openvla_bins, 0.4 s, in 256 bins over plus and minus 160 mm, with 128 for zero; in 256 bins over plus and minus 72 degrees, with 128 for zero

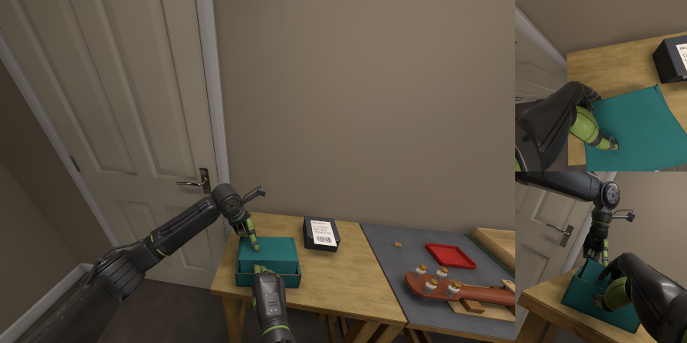R -8 308 492, -24 24 94, 3 -97 26, 16, tips 15 25 124, 15 69 125, 7 43 74, -10 40 66, -22 39 59. L -9 238 597, 39 92 11, 11 7 -99, 62, tips 16 9 123, 15 -93 127, 6 -44 74, -10 -41 66, -22 -39 59. Base. Camera 1449, 0 -88 -48

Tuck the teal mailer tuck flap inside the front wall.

172 128 114 139 137 131 45 128 128 128 129 125 127 128 128 128 128 128 128 128 128 128 127 130 125 159 129 127 150 127 128 128 128 126 128 128 128 128 128 128 128 128 128 128 128 128 128
